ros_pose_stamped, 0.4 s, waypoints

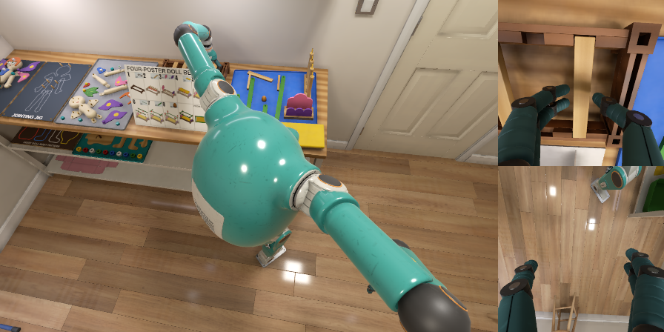R 112 -456 64, 1 1 -100, 64 77 1, 126, tips 0 -75 146, 12 74 147, -12 74 147. L 283 746 60, 0 0 -100, 68 -74 0, 33, tips 0 26 145, 12 -25 146, -12 -25 146. Base. Camera -257 -350 1024, 28 43 -86, 78 -62 -5
right_pose: {position: {x: 0.1120, y: -0.4555, z: 0.0643}, orientation: {x: 0.342, y: 0.940, z: 0.005, w: 0.002}}
right_gripper: {position: 0.1261}
right_thumb: {thumb_x: 0.0000, thumb_y: -0.0749, thumb_z: 0.1456}
right_index: {index_x: 0.0115, index_y: 0.0737, index_z: 0.1467}
right_middle: {middle_x: -0.0115, middle_y: 0.0737, middle_z: 0.1467}
left_pose: {position: {x: 0.2835, y: 0.7464, z: 0.0597}, orientation: {x: -0.932, y: -0.363, z: 0.000, w: 0.002}}
left_gripper: {position: 0.0333}
left_thumb: {thumb_x: 0.0000, thumb_y: 0.0257, thumb_z: 0.1452}
left_index: {index_x: 0.0115, index_y: -0.0246, index_z: 0.1461}
left_middle: {middle_x: -0.0115, middle_y: -0.0247, middle_z: 0.1464}
base: {forward: 0.0000, left: 0.0000, turn_left: 0.000}

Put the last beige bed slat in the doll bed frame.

right_index: {index_x: 0.0115, index_y: 0.0736, index_z: 0.1468}
right_middle: {middle_x: -0.0115, middle_y: 0.0736, middle_z: 0.1468}
left_pose: {position: {x: 0.2864, y: 0.7437, z: 0.0794}, orientation: {x: -0.930, y: -0.367, z: 0.000, w: 0.002}}
left_thumb: {thumb_x: 0.0000, thumb_y: 0.0261, thumb_z: 0.1451}
left_index: {index_x: 0.0115, index_y: -0.0247, index_z: 0.1461}
left_middle: {middle_x: -0.0115, middle_y: -0.0251, middle_z: 0.1464}
base: {forward: -0.0001, left: 0.0000, turn_left: 0.000}
